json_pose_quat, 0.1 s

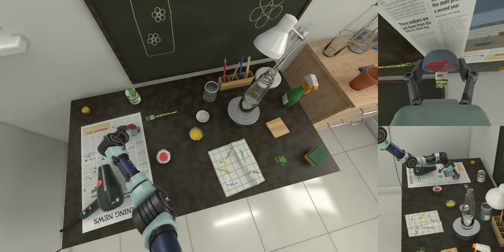R 587 235 41, 56 -9 -82, 14 99 -1, 73. Base. Camera 254 -13 784, 35 -8 -93, -23 -97 0
{"arm": {"position": [0.587, 0.235, 0.041], "rotation": [0.298, 0.064, 0.952, -0.025], "gripper": 0.073}, "base": [0.000, 0.000, 0.000]}

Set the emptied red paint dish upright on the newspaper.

{"arm": {"position": [0.599, 0.247, 0.032], "rotation": [0.325, 0.016, 0.946, -0.006], "gripper": 0.064}}
